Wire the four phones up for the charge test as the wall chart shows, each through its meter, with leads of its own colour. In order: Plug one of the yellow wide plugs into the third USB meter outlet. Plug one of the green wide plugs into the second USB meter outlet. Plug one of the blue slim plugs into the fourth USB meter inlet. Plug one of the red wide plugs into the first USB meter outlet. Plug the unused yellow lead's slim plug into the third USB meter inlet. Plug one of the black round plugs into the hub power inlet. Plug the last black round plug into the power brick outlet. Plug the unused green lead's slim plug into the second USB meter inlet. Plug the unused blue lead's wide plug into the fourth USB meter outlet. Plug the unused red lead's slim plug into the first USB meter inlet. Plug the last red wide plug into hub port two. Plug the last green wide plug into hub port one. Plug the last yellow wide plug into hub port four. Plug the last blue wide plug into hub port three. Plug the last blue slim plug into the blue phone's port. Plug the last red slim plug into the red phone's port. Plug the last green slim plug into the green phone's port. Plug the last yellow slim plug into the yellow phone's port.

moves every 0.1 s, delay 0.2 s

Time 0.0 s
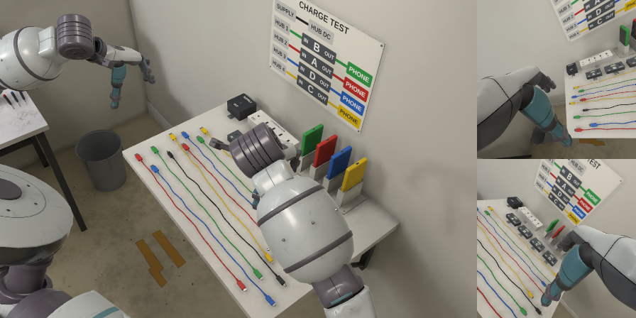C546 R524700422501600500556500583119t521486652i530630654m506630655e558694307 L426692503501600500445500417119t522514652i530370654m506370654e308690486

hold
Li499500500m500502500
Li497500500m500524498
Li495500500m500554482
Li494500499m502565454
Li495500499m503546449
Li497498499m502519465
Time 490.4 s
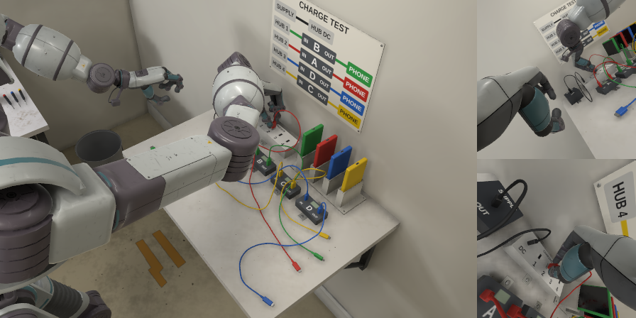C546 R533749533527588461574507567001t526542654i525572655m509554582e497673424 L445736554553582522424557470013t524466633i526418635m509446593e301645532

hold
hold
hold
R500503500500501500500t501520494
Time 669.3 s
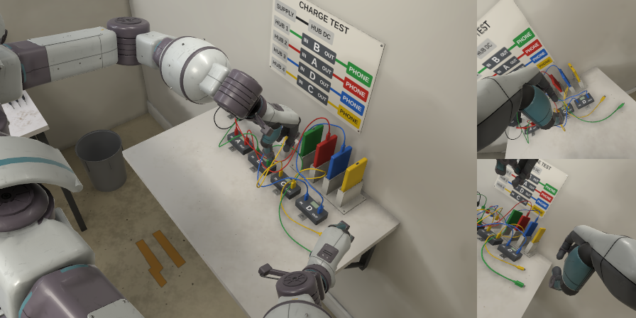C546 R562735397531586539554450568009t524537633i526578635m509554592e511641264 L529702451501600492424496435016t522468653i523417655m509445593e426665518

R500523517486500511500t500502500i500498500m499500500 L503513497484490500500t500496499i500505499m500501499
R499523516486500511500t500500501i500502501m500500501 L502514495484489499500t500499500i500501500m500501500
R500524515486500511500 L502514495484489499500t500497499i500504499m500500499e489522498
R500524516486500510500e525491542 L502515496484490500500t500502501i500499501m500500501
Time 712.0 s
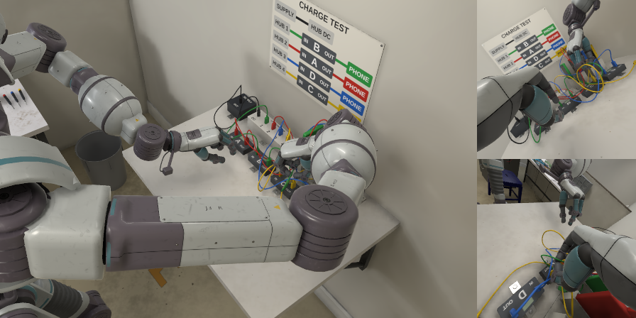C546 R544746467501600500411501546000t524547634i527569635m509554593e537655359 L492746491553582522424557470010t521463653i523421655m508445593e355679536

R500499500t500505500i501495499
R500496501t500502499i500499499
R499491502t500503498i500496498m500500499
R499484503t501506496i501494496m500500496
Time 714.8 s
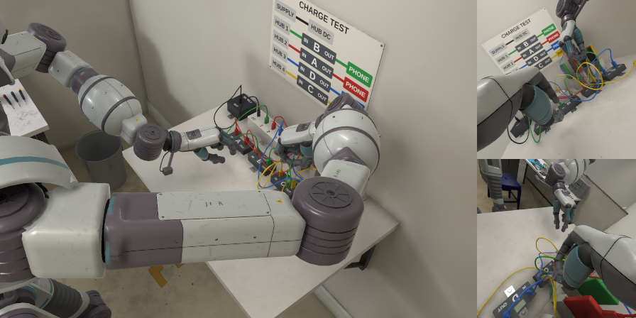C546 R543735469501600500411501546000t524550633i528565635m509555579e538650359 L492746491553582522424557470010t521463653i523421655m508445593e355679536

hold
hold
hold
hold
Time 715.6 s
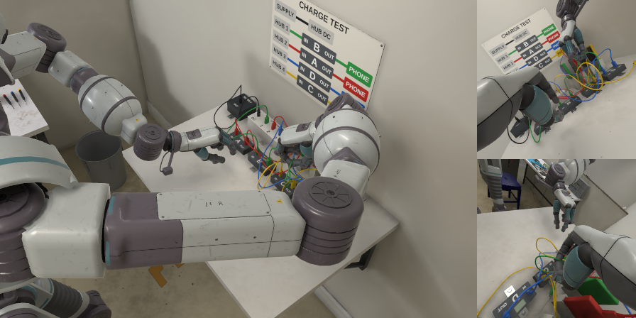C546 R543735469501600500411501546000t524550633i528565635m509555579e538650359 L492746491553582522424557470010t521463653i523421655m508445593e355679536

hold
hold
hold
hold
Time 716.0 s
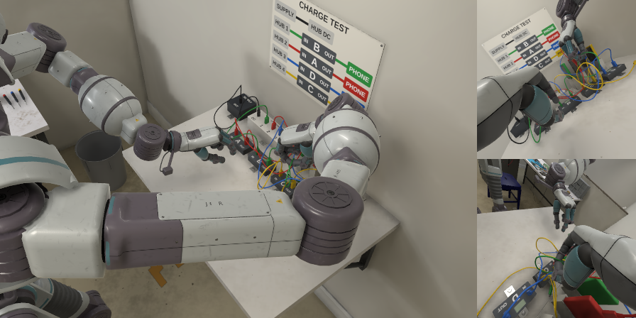C546 R543735469501600500411501546000t524550633i528565635m509555579e538650359 L492746491553582522424557470010t521463653i523421655m508445593e355679536

hold
hold
R499492502500502500500
R498484504500505500500
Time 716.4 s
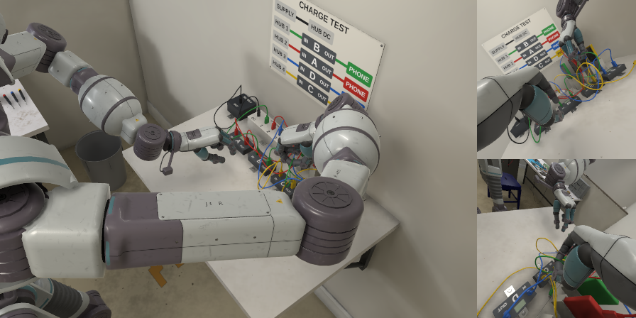C546 R543735469501600500411501546000t524550633i528565635m509555579e538650359 L492746491553582522424557470010t521463653i523421655m508445593e355679536

R498476506500507500500
R497474507500508500500
R497473508500509500500e503484494
R497472508500509500500e503482495
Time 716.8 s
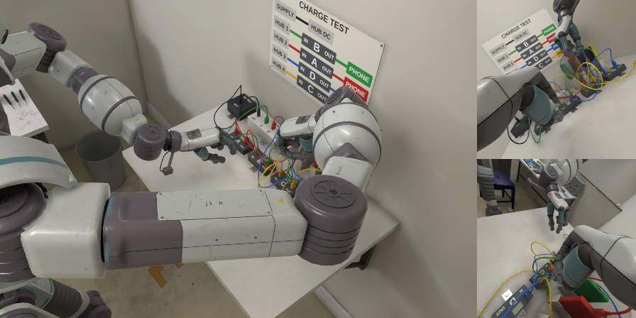C546 R543728471501600500415501553000t524550633i528565635m509555579e538647358 L492746491553582522424557470010t521463653i523421655m508445593e355679536

R497472507500509501500e502483495
R498472508501509501500e502484494
R498472507501508500500
R498473506500508500500
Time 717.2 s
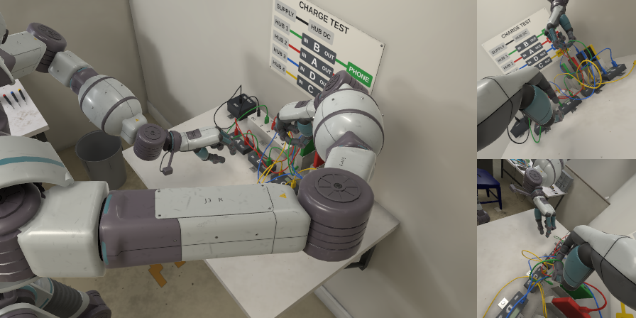C546 R541715475501600500423501564000t524550633i528565635m509555579e539639355 L492746491553582522424558470010t521463653i523421655m508445593e355679536

R498471505500508500500
R498470504501509500500
R497472503501509500500e501481492
R498472502500508500500
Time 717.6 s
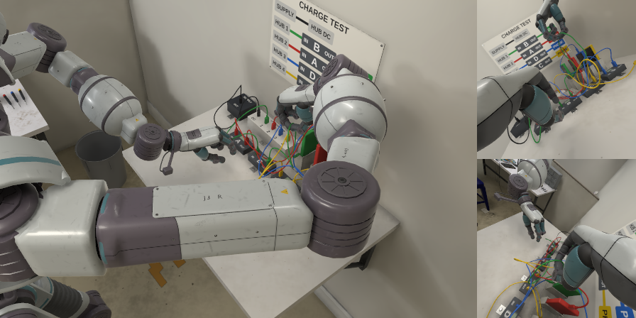C546 R541705477501600500430501572000t524550633i528565635m509555579e540634353 L492746491553582522424558470010t521463653i523421655m508445593e355679536

R499474502500507500500
R499480501500506501500
R499488501
hold
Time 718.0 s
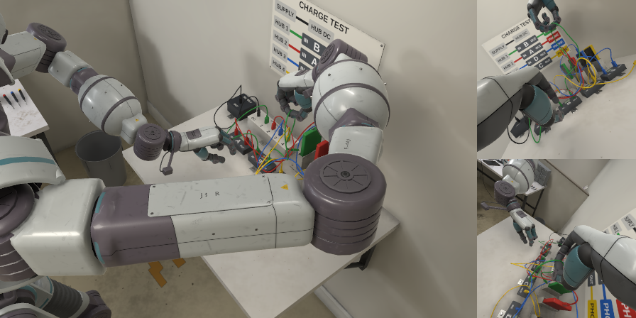C546 R540693478501600500440500580000t524550633i528565635m509555579e540626350 L492746491553582522424557470010t521463653i523421655m508445593e355679536

R500500501500500500500
hold
hold
hold
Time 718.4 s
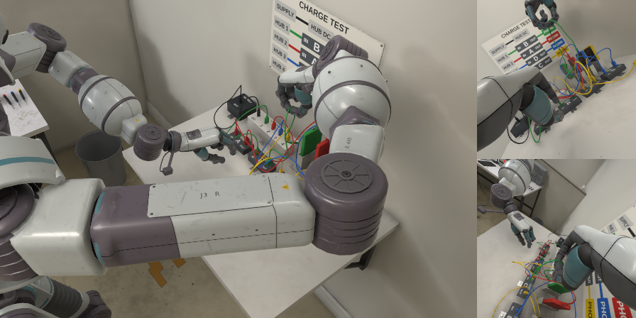C546 R540692478501600500441500580000t524550633i528565635m509555579e540626350 L492746491553582522424557470010t521463653i523421655m508445593e355679536

hold
hold
hold
hold
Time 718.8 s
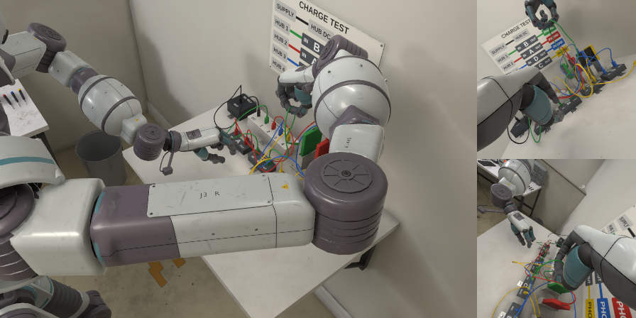C546 R540692478501600500441500580000t524550633i528565635m509555579e540626350 L492746491553582522424557470010t521463653i523421655m508445593e355679536

hold
hold
hold
hold
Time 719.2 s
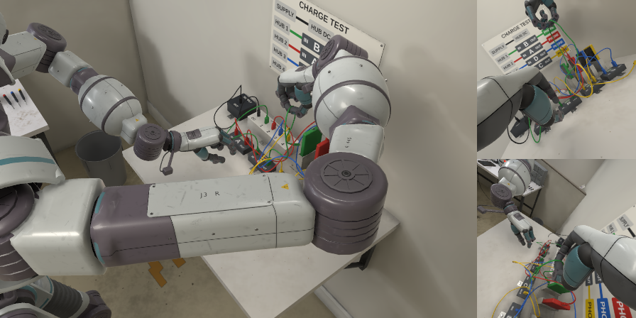C546 R540692478501600500440500580000t524550633i528565635m509555579e540626350 L492746491553582522424557470010t521463653i523421655m508445593e355679536

R495495497500502500500
R490489494500505500500
R484484491500507500500e499482483
R481483488500509500500
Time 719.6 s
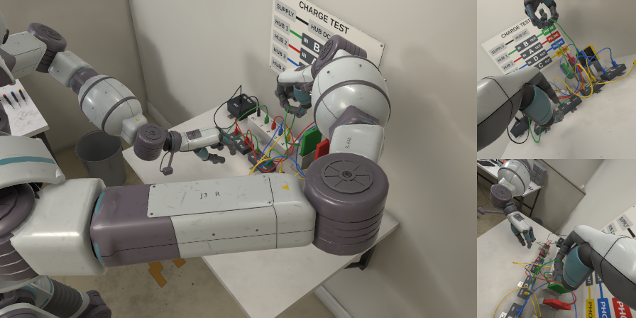C546 R538690477501600500443500582000t524550633i528565635m509555579e540624347 L493746491553582522424557470010t521463653i523421655m508445593e355679536

R482486485500511500500
R484492483500514500500
R488497483500516500500
R491500483500518500500e496481474
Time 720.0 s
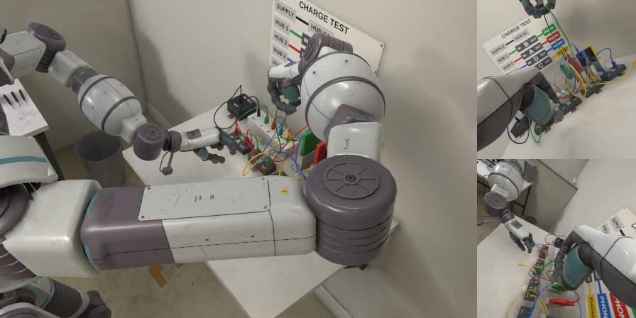C546 R531685472501600500454501589000t524550633i528565635m509555579e540618341 L492746491553582522424557470010t521463653i523421655m508445593e355679536

R491504482500519500500
R491505480501519500500
R492506480501519500500
R494508480500519500500
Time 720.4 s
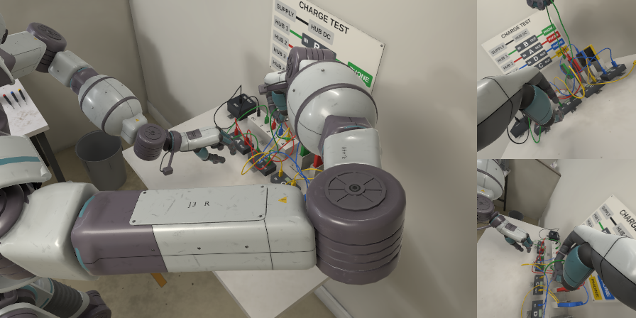C546 R527685465501600500478501598000t524550633i528565635m509555579e538611331 L492746491553582522424557470010t521463653i523421655m508445593e355679536

R495510480500519500500e495489483
R496512481500519500500
R498514480500519500500
R500517479500519500500
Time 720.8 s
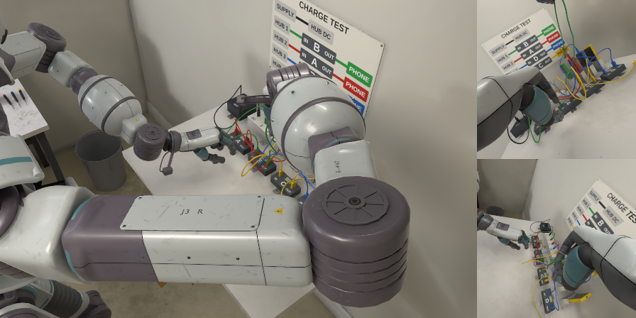C546 R525690456501600500508500600000t524550633i528565635m509555579e536606320 L492746491553582522424557470010t521463653i523421655m508445593e355679536

R502520479500520500500
R503520479500520499500e499512489
R503520480500519499500e499512491
R502520480500519500500e500513490
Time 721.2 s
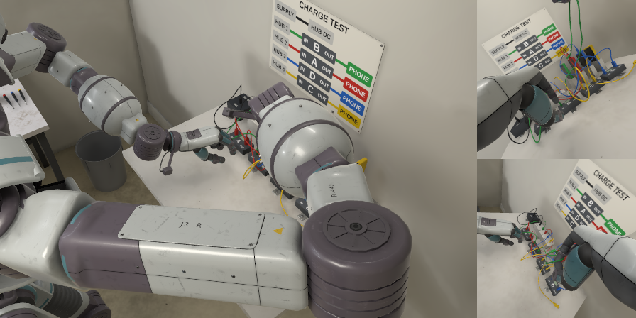C546 R525696448501600500532499595000t524550633i528565635m509555579e536610315 L492746491553582522424557470010t521463653i523421655m508445593e355679536

R501521480500519500500
R502520480500519499500
R503516483500516499500
R502513486499513500500
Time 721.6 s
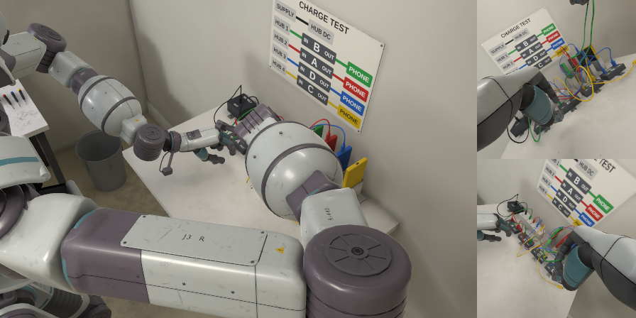C546 R526705440501600500557499582000t524550633i528565635m509555579e535615310 L492746491553582522424557470010t521463653i523421655m508445593e355679536

R501509492499508500500
hold
hold
hold
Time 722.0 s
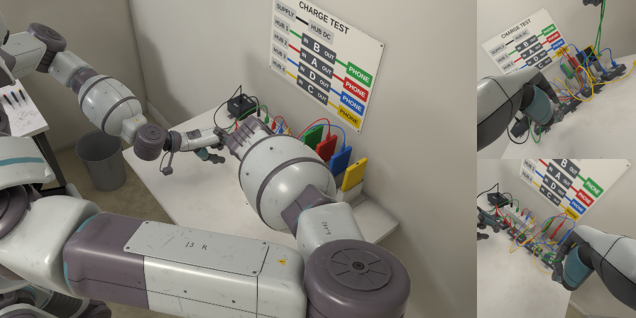C546 R526709435501600500569499572000t524550633i528565635m509555579e536620309 L492746491553582522424557470010t521463653i523421655m508445593e355679536

hold
hold
hold
hold
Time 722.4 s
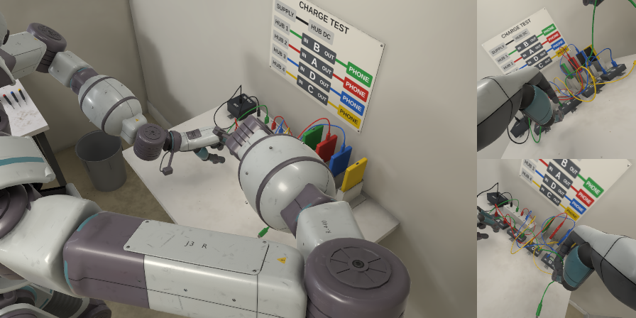C546 R526709435501600500569499573000t524550633i528565635m509555579e536620309 L492746491553582522424557470010t521463653i523421655m508445593e355679536

hold
hold
hold
hold
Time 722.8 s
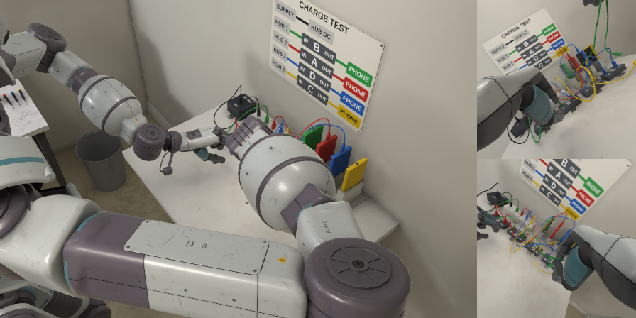C546 R526709435501600500569499573000t524550633i528565635m509555579e536620309 L492746491553582522424557470010t521463653i523421655m508445593e355679536

hold
hold
hold
hold
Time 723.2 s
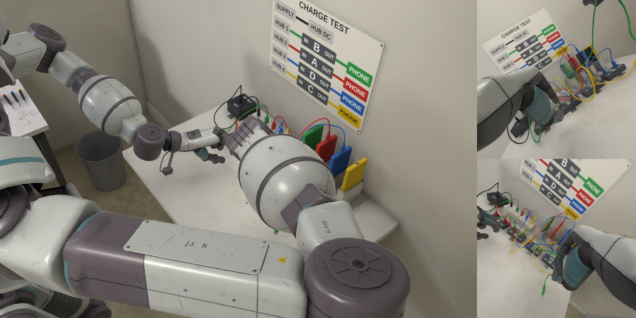C546 R526709435501600500569499573000t524550633i528565635m509555579e536620309 L492746491553582522424557470010t521463653i523421655m508445593e355679536

hold
hold
hold
hold
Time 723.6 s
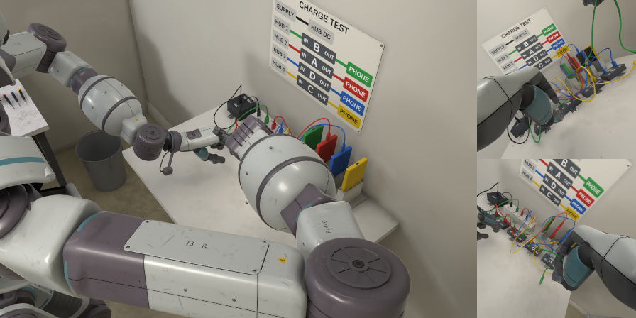C546 R526709435501600500569499573000t524550633i528565635m509555579e536620309 L492746491553582522424557470010t521463653i523421655m508445593e355679536

hold
hold
hold
hold
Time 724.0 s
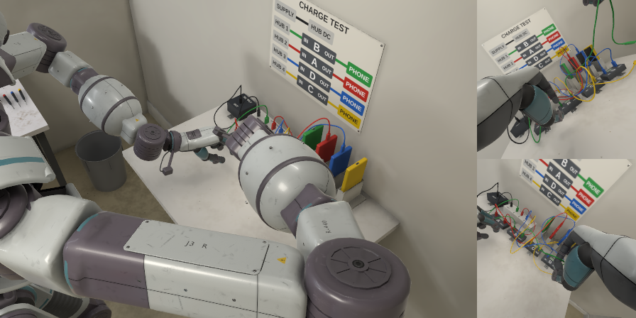C546 R526709435501600500569499573000t524550633i528565635m509555579e536620309 L492746491553582522424557470010t521463653i523421655m508445593e355679536

hold
hold
hold
hold
